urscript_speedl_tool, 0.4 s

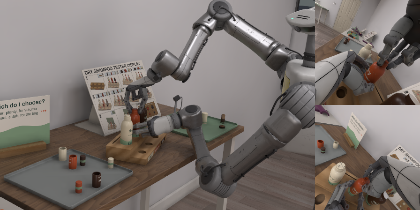R -52 497 1598, 0 100 0, -95 0 31, 17, tips 16 33 134, 27 67 136, 6 65 134, -11 46 60. L -45 570 1590, -83 38 41, 44 0 90, 36, tips 14 -24 134, 26 -77 136, 7 -76 136, -11 -46 60. Base. Camera 1497, 2 28 96, 100 -7 0

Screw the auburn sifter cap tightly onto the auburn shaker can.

speedl(in_tool([0.000, 0.000, 0.000, 0.00, 0.00, 0.00]), a=5) # right
rq_move(245) # right
set_thumb([-0.008, -0.078, 0.030]) # right
set_index([0.009, 0.048, 0.018]) # right
set_middle([0.002, 0.030, 0.015]) # right
set_ring([0.000, 0.000, 0.000]) # right
speedl(in_tool([0.000, 0.000, 0.000, 0.00, 0.00, 0.00]), a=5) # left
rq_move(197) # left
set_thumb([-0.002, 0.077, 0.022]) # left
set_index([0.009, -0.045, 0.012]) # left
set_middle([0.005, -0.039, 0.015]) # left
set_ring([0.000, 0.000, 0.000]) # left
set_base([0.000, 0.000, 0.000])
